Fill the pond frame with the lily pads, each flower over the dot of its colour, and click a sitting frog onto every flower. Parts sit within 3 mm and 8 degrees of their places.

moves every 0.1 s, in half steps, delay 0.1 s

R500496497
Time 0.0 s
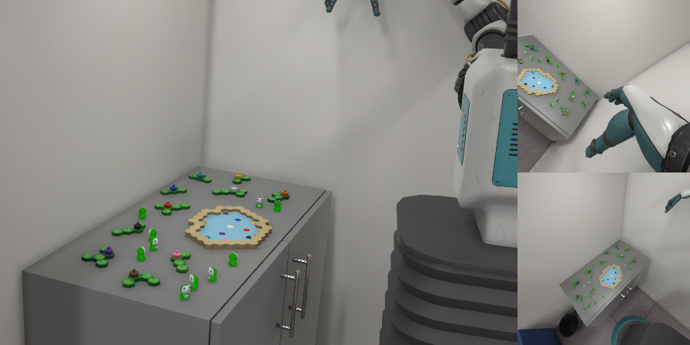C518 R562527674500600500402500519096t515488623i521606624m504606625r487607622l472604602e638530638

hold
Ri501500500r500489501l500498501
R497498497i502500500m501500500r500458494l502476507
Rm502500500r502436467l506446496
Rm502500500r503448447l507438468
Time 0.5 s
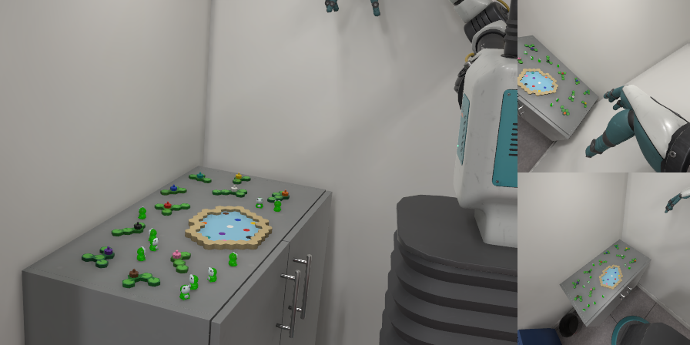C518 R562527674500600500402500519096t515488623i522605624m504606625r487578620l473590608e638530638

Ri501500500r502475456l504461454
Rl502488462
hold
Rr500501495l501501494
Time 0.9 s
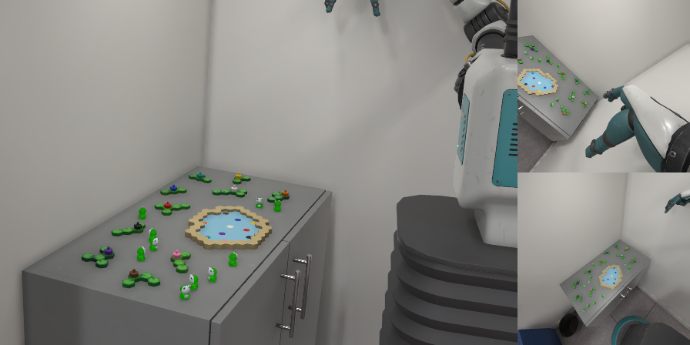C518 R562527674500600500402500519096t515488623i524605624m506606625r490539571l478539563e638530638

R500490497e498496501
R500476497l500500499e503480500
R503458497e506458498
R502444496e511434491
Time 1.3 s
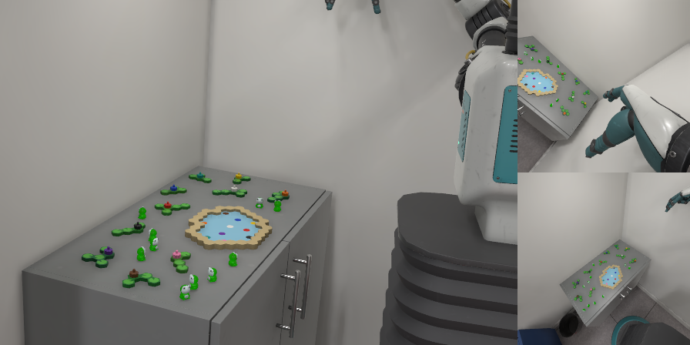C518 R563525674500600500402500519096t515488623i524605624m506606625r490540567l479539560e639528638

R499438496e512418487
R496442498e509426489
R496448498e503440497
R496456501e500458503
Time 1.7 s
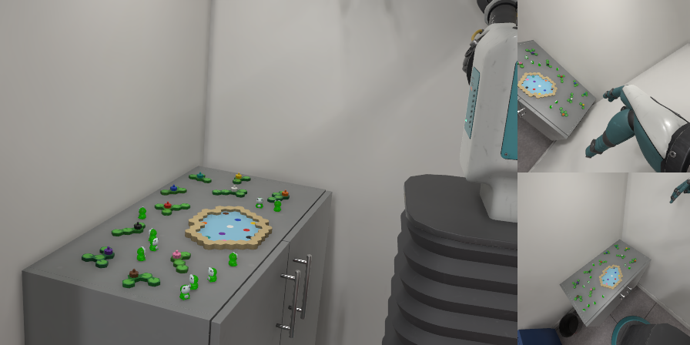C518 R563513673500600500402500519096t515488623i524605624m506606625r490540566l479539560e642512635

R496466501e495482512
R496482498e492502515
Re494508508
R496500495
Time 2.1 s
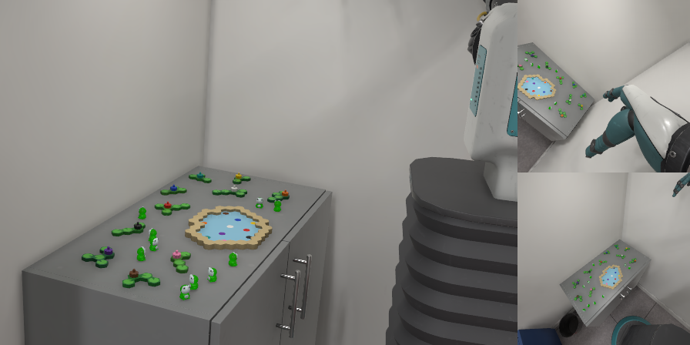C518 R563508674500600500402500519096t515488623i524605624m506606625r490540566l479539560e641506637

hold
hold
hold
R499498498
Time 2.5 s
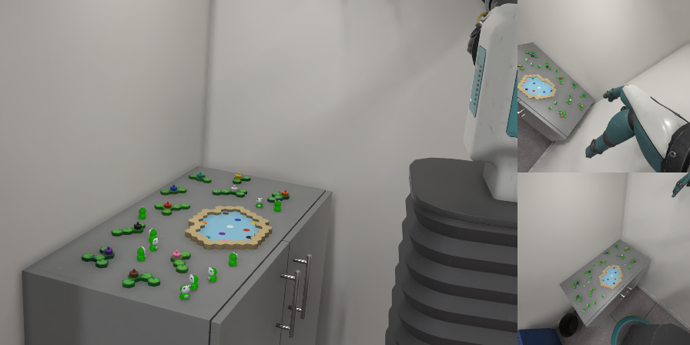C518 R562508674500600500402500519096t515488623i524605624m506606625r490540566l479539560e641506637

R494502500499502498500
R490512501497506497500
R484524503496512495500
R478536506495516494500
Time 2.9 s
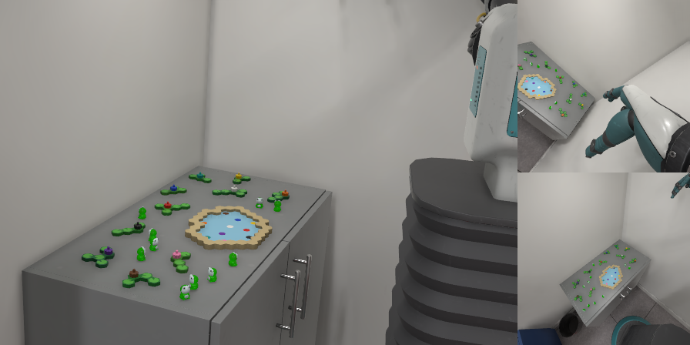C518 R562510674501600499402502522096t515488623i524605624m506606625r490540566l479539560e641507637

R473548508492520491500
R464560507491526489500
R458568507489532488500
R454578505491536489500
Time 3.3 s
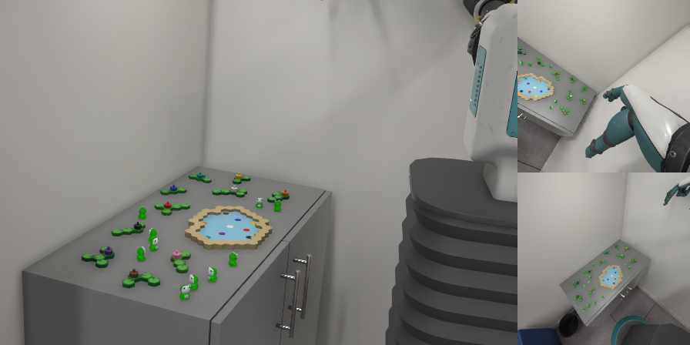C518 R556521676506599492407509536096t515488623i524605624m506606625r490540566l479539560e636514640

R453584504491540489500
R448594501491544492500e454582517
R449600499493546492500e448590511
R444608493495548497500e443606507
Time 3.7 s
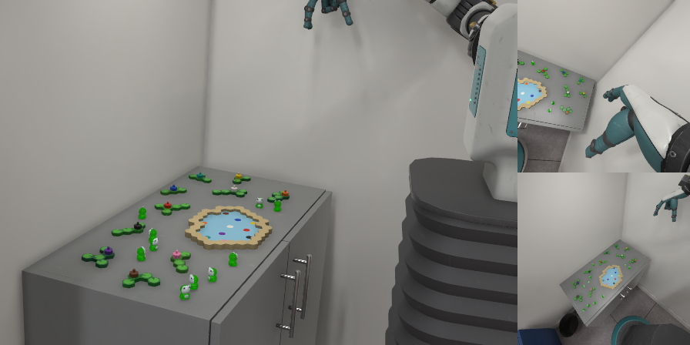C518 R547539677509598483422518560096t515488623i524605624m506606625r490540566l479539560e628524643

R444616491497550497500
R450622488502550499500
R457624484504546499500
R469630482506542500500
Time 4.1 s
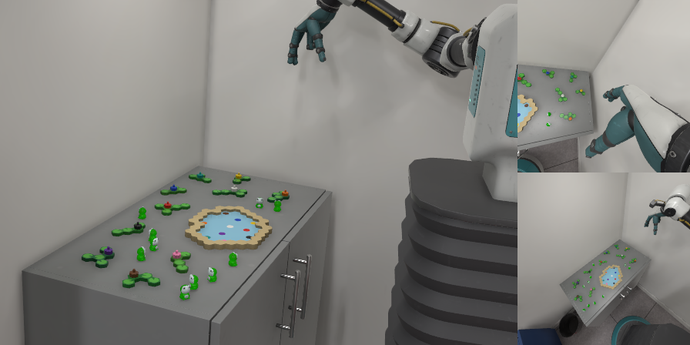C518 R536563676504598479447520582096t515488623i524605624m506606625r490540566l479539560e617545643

R479632479507538499500
R490628479510532499500
R499626474511528498500
R510620472513526497500
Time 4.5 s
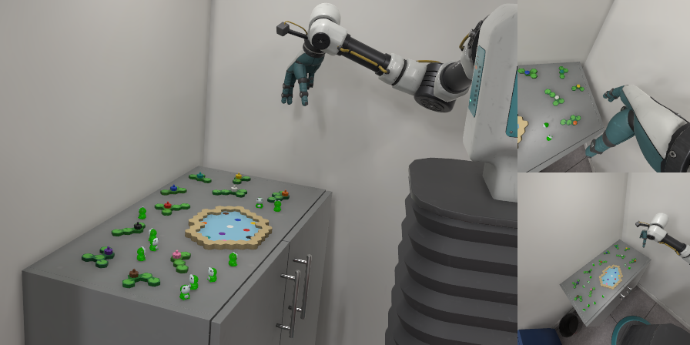C518 R532590672500599483469516594096t515488623i524605624m506606625r490540566l479539560e613566637

R519608470513524497500
R525600468511522498500
R528588465511518498500
R529576467510516499500
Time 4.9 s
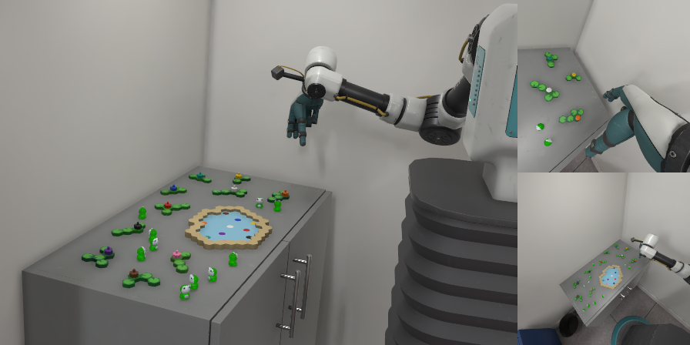C518 R536613666499600491486508599096t515488623i524605624m506606625r490540566l479539560e615583626

R529564469509514498500
R526552472509512498500
R523542475507510499500
R520532480506508500500
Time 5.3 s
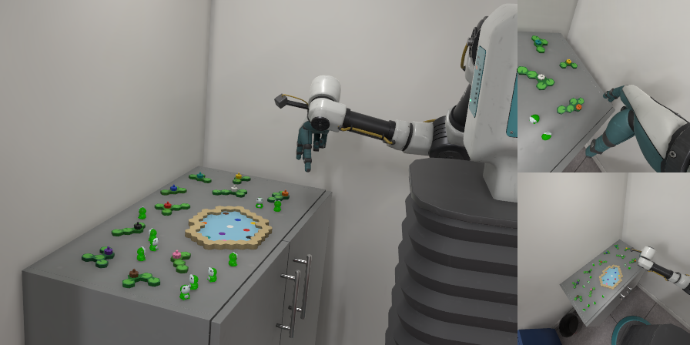C518 R541626661500600498495502600096t515488623i524605624m506606625r490540566l479539560e619593617

R514520485504506499500
R506508492
R502500496
hold
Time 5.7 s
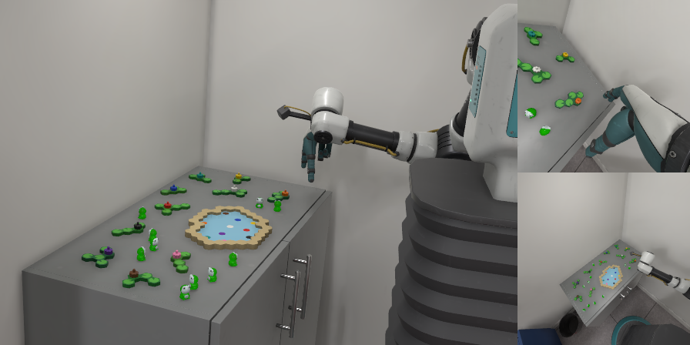C518 R544630659500600500498500600096t515488623i524605624m506606625r490540566l479539560e621597612

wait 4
R499494496
hold
hold
hold
B500498502
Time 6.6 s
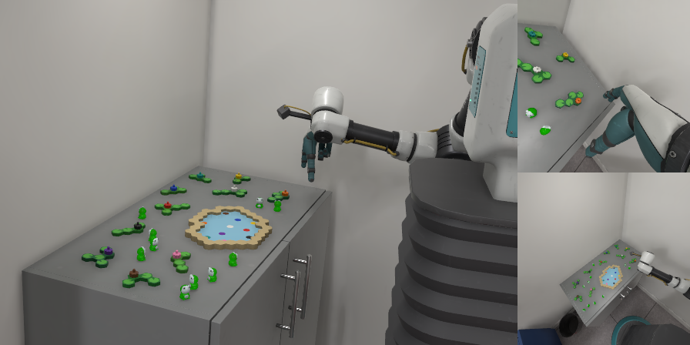C518 R544629659500600500498500600096t515488623i524605624m506606625r490540566l479539560e621597612

B498494509
B496487519
B494480530
B493474538
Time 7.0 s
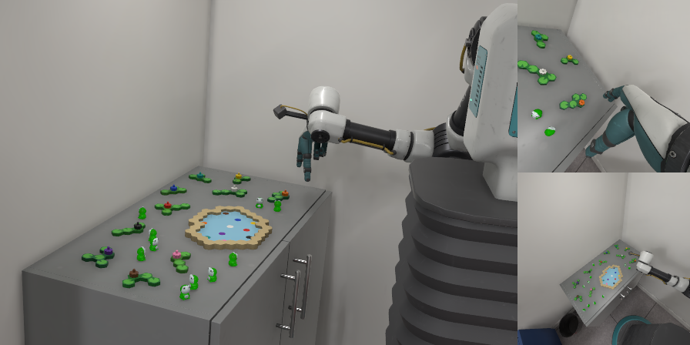C518 R540629659500600500495500600096t515488623i524605624m506606625r490540566l479539560e620597615

B492468546
B491464553
B491460559
B490458562
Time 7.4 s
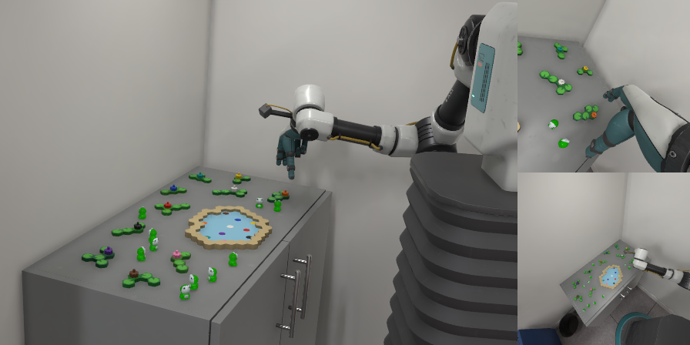C518 R527629661500600500481500598096t515488623i524605624m506606625r490540566l479539560e613596627

B490457563
B490458563
B490459560
B491462555
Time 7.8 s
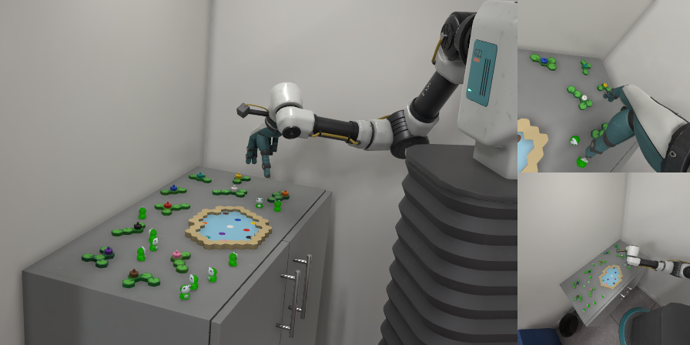C518 R509629660500600500464500593096t515488623i524605624m506606625r490540566l479539560e599597642

B491466550
R499496496 B493471544
B494476536
B495482526
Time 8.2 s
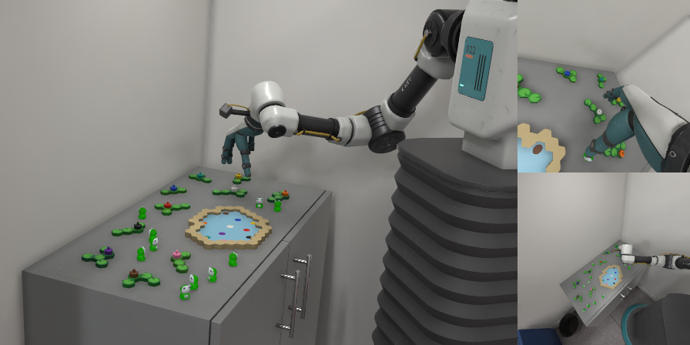C518 R496629657500600500451500587096t515488623i524605624m506606625r490540566l479539560e587597652

B497490515
hold
hold
hold
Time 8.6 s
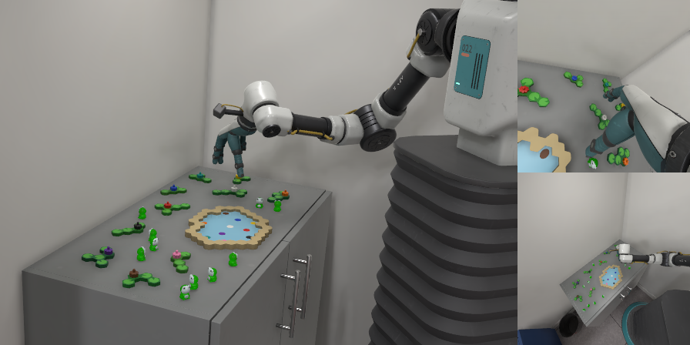C518 R492629656500600500448500585096t515488623i524605624m506606625r490540566l479539560e582597655

hold
hold
hold
hold
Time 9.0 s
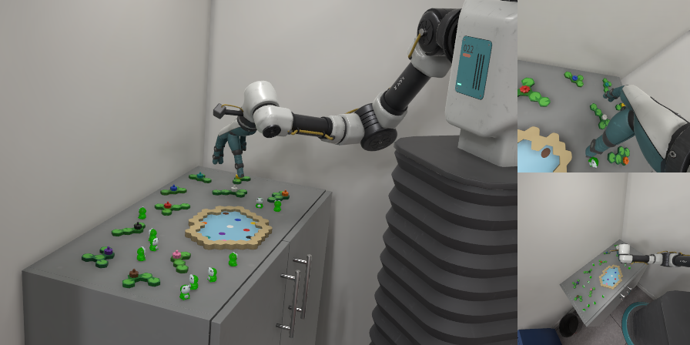C518 R492629656500600500448500585096t515488623i524605624m506606625r490540566l479539560e582597655

hold
hold
hold
R503502516500510500500t500502501i500497501m500498500
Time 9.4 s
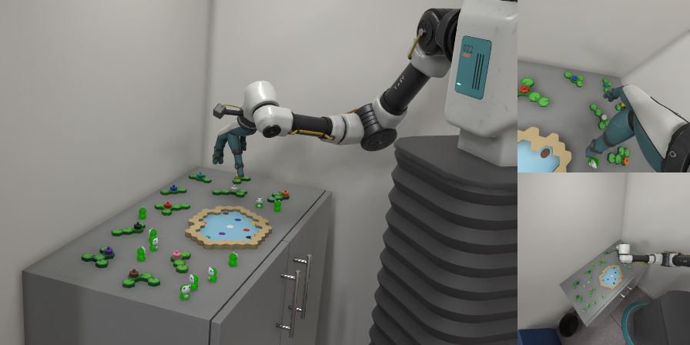C518 R492629656500600500448500585096t515488623i524605624m506606625r490540566l479539560e582597656

R506508537500522500500t500512501i500485501m500488500
R511516570500542500500t500511501
R513522597500558500500t500513501i500489500m500488500
R516526616500568500500t500512500i500490500m500488500
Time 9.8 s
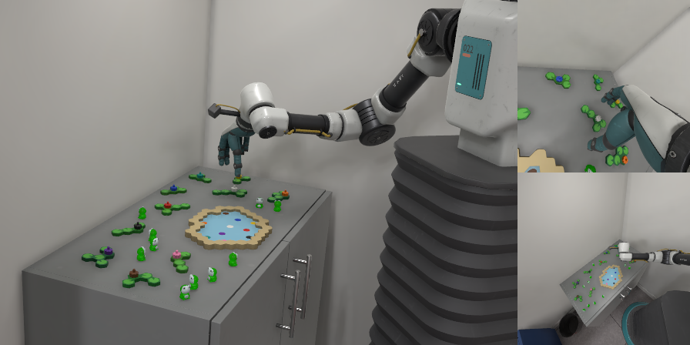C518 R493632666500600500466500594080t515498624i524591626m506595625r490540566l479539560e581594658

R519528622500572500500t500512500i500489500m500488500
R519528622501574502500t500511500i500489500m500488500
R516526613503568500500t500511500i500489500m500488500
R514518583502550499500t500510500i500495500m500489500
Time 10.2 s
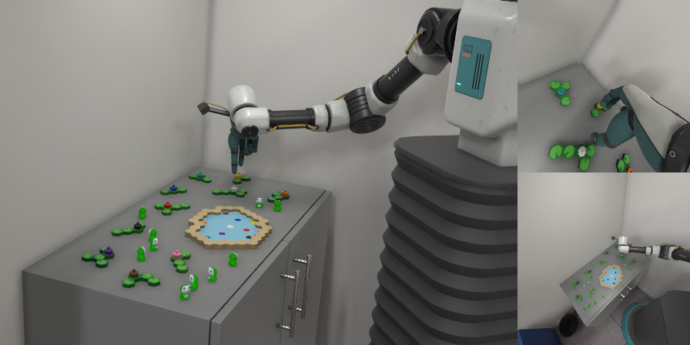C518 R496638690500600499515501599053t515512625i524579626m506581625r490540566l479539560e576588663

R510510555502534499500t500508500i500494500m500495500
R505502524501516502500t500502500m500496500
R502498506501506502500t500499500i500499500m500499500
Rt500506499i500496499m500495499r500500499l500500499
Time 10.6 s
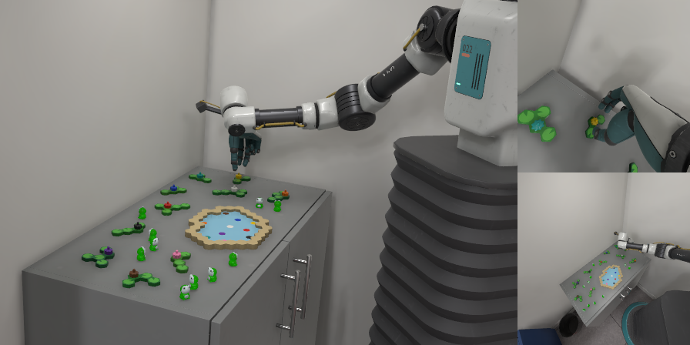C518 R498641701500600500535500594038t515520625i524572626m506573625r490540566l479539560e570586661

Rt500501500i500499500m500499500l501500500
Rt500507499i500496499m500497499l500500499
Rt500499500i500501500m500502500l500500501
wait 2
R503500497
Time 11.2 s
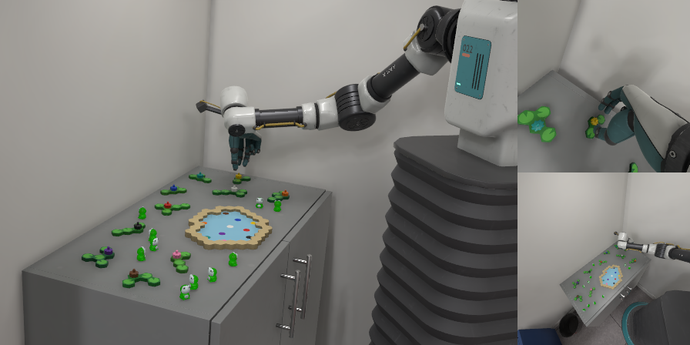C518 R498641700500600500535500594034t515523624i524571625m506572625r490540566l478539560e570586661

R504504499
R506508500500500497500
R503508500
R502508499500500500500
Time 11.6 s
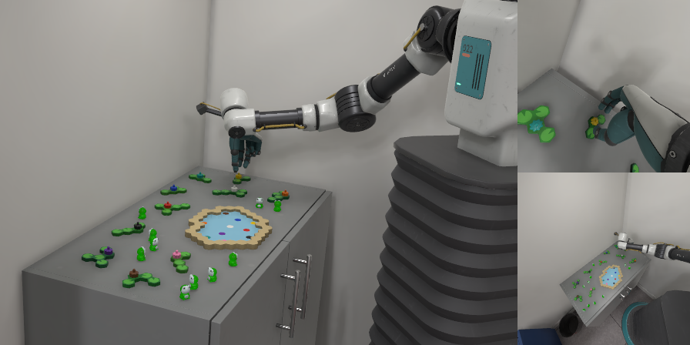C518 R498643701501600500535500594035t515522624i524571625m506572625r490540566l478539560e570587661

R502508499
R502508499
R502508499
R503508497
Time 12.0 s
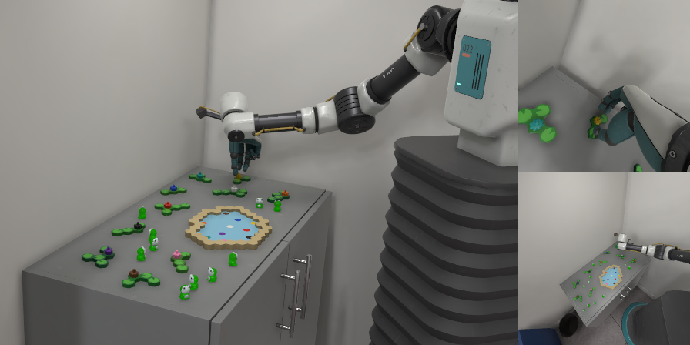C518 R498645701500600500535500594035t515522624i524571625m506572625r490540566l478539560e569588659

R503508497
R502510499
R502508499
R500508497
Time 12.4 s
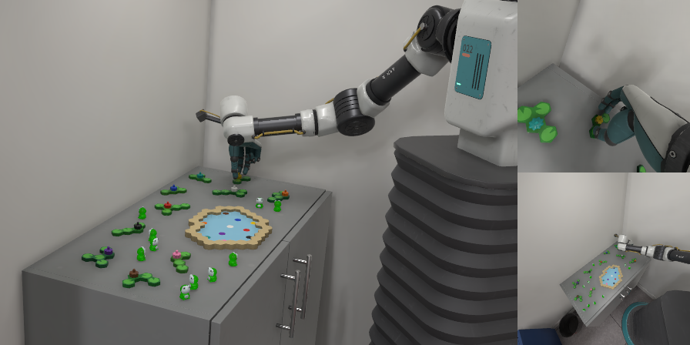C518 R498648701500600500535500594035t515522624i524571625m506572625r490540566l478539560e569589658

R502508499
R503496497
hold
hold
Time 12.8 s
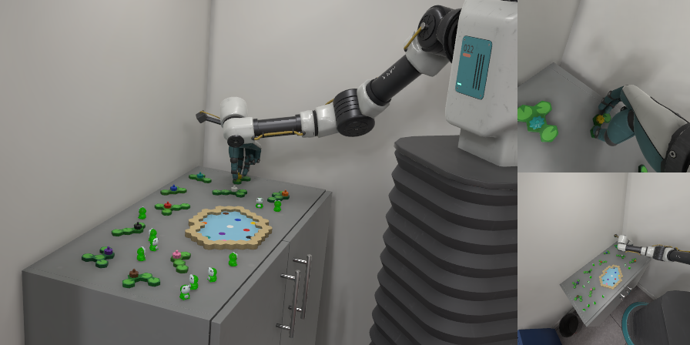C518 R498648700500600500535500594035t515522624i524571625m506572625r490540566l478539560e568589657

hold
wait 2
R502494499t500504500i500496500m500496500
R500492497
Rt500504500i500496500m500496500
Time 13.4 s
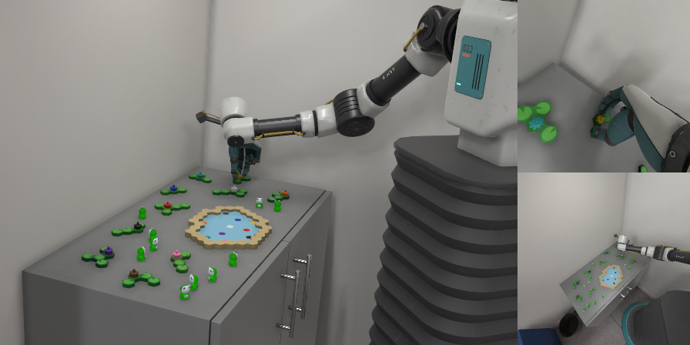C518 R498648701500600500535500594034t515522624i524571625m506571625r490540566l478539560e568589657

Rt500504500i500496500m500496500
R502498499i500496500m500496500
Rt500503500i500496500m500496500
R503500497t500503500i500496500m500496500
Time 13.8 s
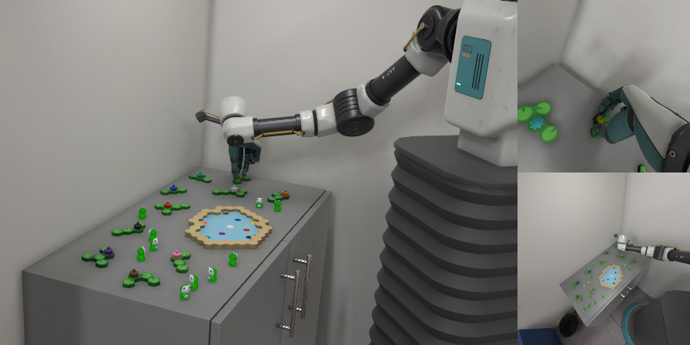C518 R498648701500600500535500594023t515528624i524565625m506566625r490540566l478539560e568589657

Rt500504500i500496500m500496500
R503500497i500496500m500496500
R502500499t500504500i500495500m500496500
R502502499t499504500i500495500m500496500
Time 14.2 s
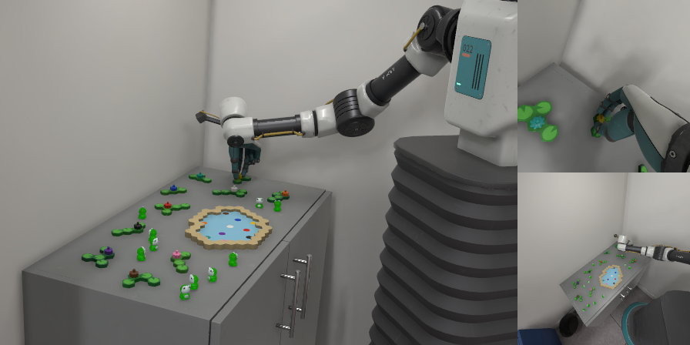C518 R498648700500600500535500594015t515531624i524560625m506561625r490540566l478539560e568589657

Ri500495500m500501500
Rt500501500i500499500m500499500
Rt500505498i499498498m500497498l501500499
Rt501509497i499496498m500494498r500500497l501500497
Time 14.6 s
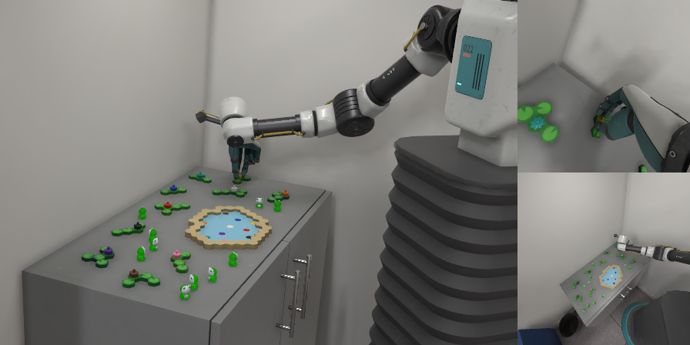C518 R498648701500600500535500594011t515533625i524557626m506560625r490540566l478539560e568589657

R503500497t501511496i499495498m500494497
R502490496500498500500t501510497r500500497
R499478493500494500500r500500497l501500497
R487464482502480499500
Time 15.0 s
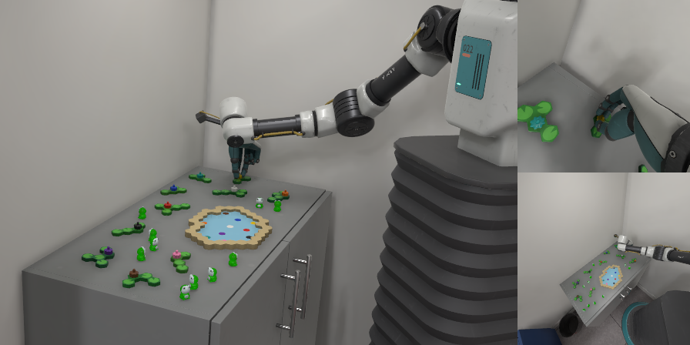C518 R498648700500600500535500594009t516534624i524557625m506559625r490540563l479539557e568589657

R474460467502464499500r500500497
R464472452500446500500r500501497l500500498
R460486445498434501500
R461496441500430500500r500501498l500500498
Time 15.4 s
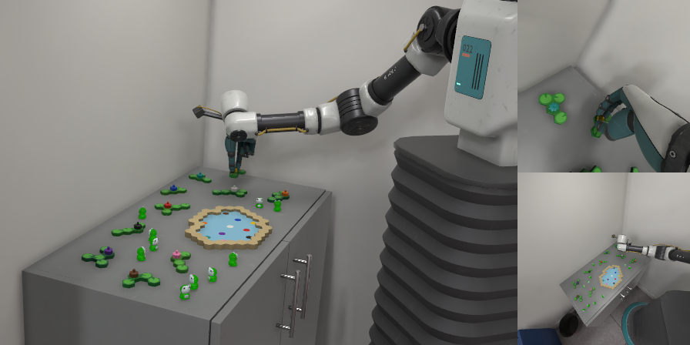C518 R493642695501600500513499599009t516534624i524557625m506559625r490540560l479539554e571589659

R463496439500428500500
R467498441500428500500r500501498l500501498
R470496444498428501500
R474496443498428501500
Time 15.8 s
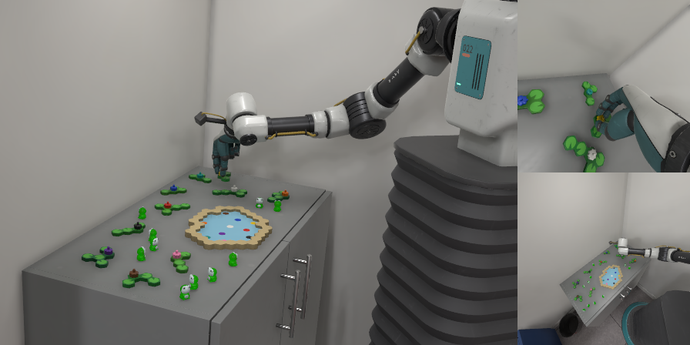C518 R486642683501600501464500593009t516534624i524557625m506559625r490541558l479540552e576591660

R477496443498428501500r499501499l500501499
R483498444500430500500
R485498444500430500500
R490496445498428501500
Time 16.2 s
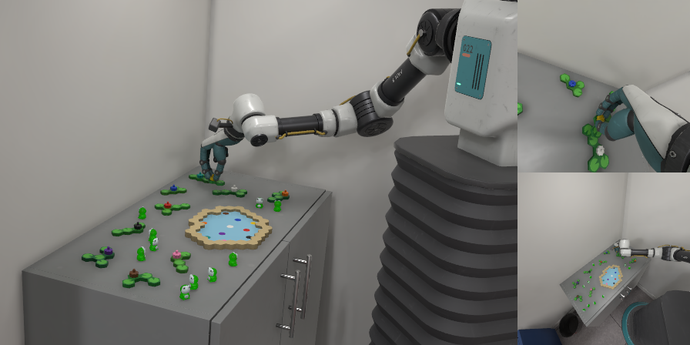C518 R481642672501600501424500564009t516534624i524557625m506559625r490542556l478541551e581590664

R494496447498428501500
R498496446498428501500
R501496446500428500500
R504496446499430498500
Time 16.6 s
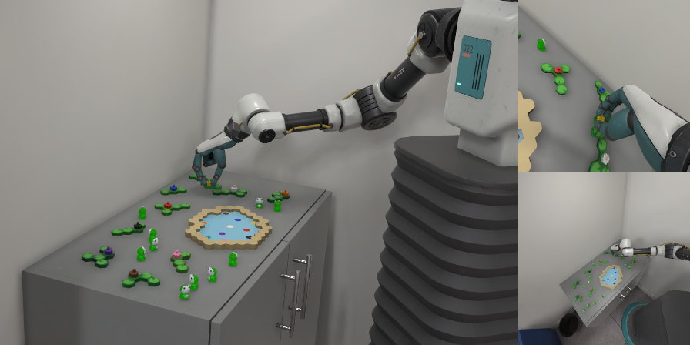C518 R479642661500600501402500520009t516534624i524557625m506559625r490542556l478541551e583586668

R508496448499428498500
R512496447500428500500
R515496450500428500500
R521498448500428500500
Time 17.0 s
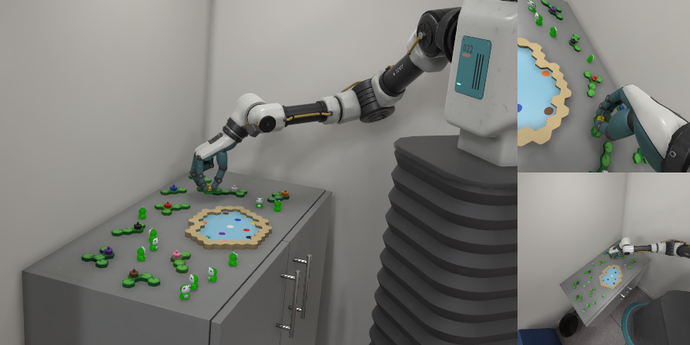C518 R480642651500600501404501471009t516534624i524557625m506559625r490542556l478541551e582582671

R523496451499426498500
R529496451499428498500
R532496451499426498500
R536498450500428500500
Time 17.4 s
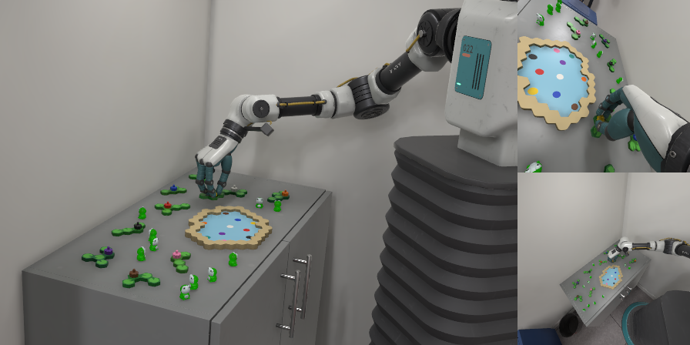C518 R485642641500600501430501429009t516534624i524557625m506559625r490542556l478541551e578581671

R540496452500428500500
R544496453499428498500
R549498452499428498500
R551498452500428500500
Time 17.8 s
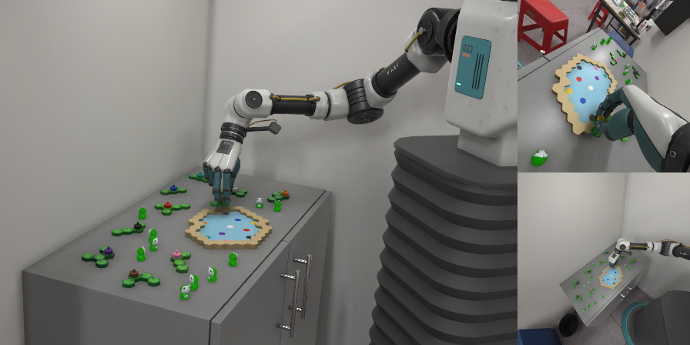C518 R492642632500600500473500404009t516534624i524557625m506559625r490542556l478541551e574584666

R556498454500428500500
R557496456502430499500
R555496460502436499500
R543496470502452499500
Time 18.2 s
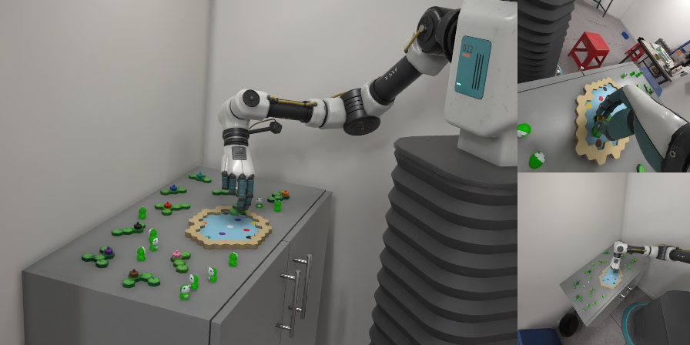C518 R503642623500600500522500403009t516534624i524557625m506559625r490542556l478541551e572590659

R530498482500468497500
R516498491
hold
R502498499500500500500
